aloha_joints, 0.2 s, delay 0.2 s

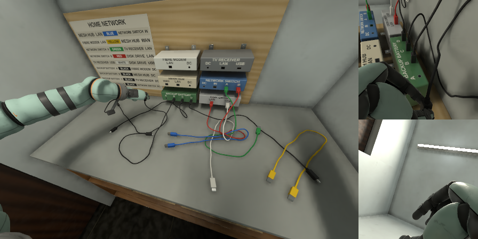R joints 106 28 4 97 -116 35 134, 473 -48 663, 60 71 36, -62 13 77, 16, tips 13 20 104, 13 60 105, 6 36 62. L joints 80 94 -64 102 -89 29 111, 653 346 97, 70 22 -68, -30 95 0, 2, tips 13 -29 104, 13 -50 105, 5 -38 53. Torso joints 113. Base. Head 17 27. Camera 246 28 414, 66 25 -70, 27 -96 -9
[1.389, 1.634, -1.114, 1.776, -1.555, 0.514, 1.938, 0.02, 0.013, -0.029, 0.104, 0.013, -0.050, 0.105, 0.005, -0.038, 0.053, 1.842, 0.488, 0.075, 1.695, -2.021, 0.604, 2.335, 0.19, 0.013, 0.020, 0.104, 0.013, 0.060, 0.105, 0.006, 0.036, 0.062, 0.113, 0.000, 0.000, 0.000, 0.291, 0.476]

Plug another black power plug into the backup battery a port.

[1.359, 1.528, -1.049, 1.809, -1.350, 0.584, 1.588, 0.00, 0.014, -0.038, 0.101, 0.015, -0.041, 0.102, 0.005, -0.038, 0.054, 1.843, 0.488, 0.074, 1.693, -2.022, 0.603, 2.334, 0.19, 0.013, 0.020, 0.104, 0.013, 0.060, 0.105, 0.006, 0.037, 0.061, 0.113, 0.000, 0.000, 0.000, 0.291, 0.476]
